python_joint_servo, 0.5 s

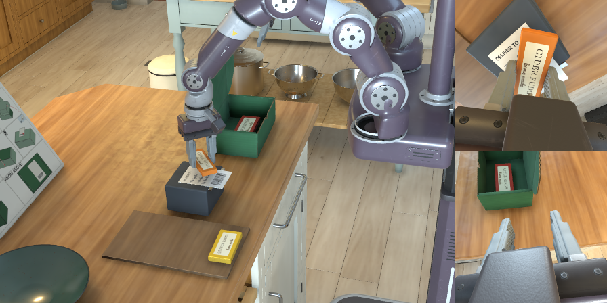R joints 34 52 10 62 -132 -89 33, 521 -298 198, 11 82 -56, 98 1 20, 50. L joints 14 28 20 92 0 39 -64, 469 292 120, 1 1 -100, -77 -64 -1, 39. Torso joints 794. Base. Camera -78 1601 983, 30 -81 -51, -95 -31 -5
right.servo_j([0.593, 0.905, 0.179, 1.091, -2.302, -1.560, 0.584])
right.gripper.move(0.050)
left.servo_j([0.247, 0.490, 0.341, 1.608, -0.008, 0.688, -1.115])
left.gripper.move(0.039)
torso.move(0.794)
base.move(0.000, 0.000, 0.000)

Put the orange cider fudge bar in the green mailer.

left.servo_j([-0.111, 0.429, 0.374, 1.676, 0.005, 0.647, -1.290])
left.gripper.move(0.037)
